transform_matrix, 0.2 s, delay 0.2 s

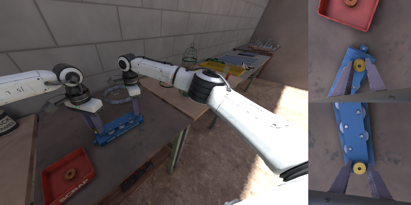R 586 -70 925, 0 0 -100, 100 6 0, 39. L 515 118 925, 0 0 -100, 59 81 0, 30. Base. Camera 151 -29 1307, 75 -26 -61, -33 -94 0
right matrix: -0.065 0.998 -0.001 0.586 0.998 0.065 -0.001 -0.070 -0.001 -0.001 -1.000 0.925; gripper: 0.039
left matrix: -0.806 0.592 -0.001 0.515 0.592 0.806 0.000 0.118 0.001 0.000 -1.000 0.925; gripper: 0.030
base: 0.000 0.000 0.000

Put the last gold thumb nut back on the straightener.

right matrix: -0.006 1.000 -0.001 0.587 1.000 0.006 0.000 -0.070 0.000 -0.001 -1.000 0.923; gripper: 0.044
left matrix: -0.768 0.641 -0.001 0.515 0.641 0.768 0.000 0.118 0.001 0.000 -1.000 0.923; gripper: 0.045
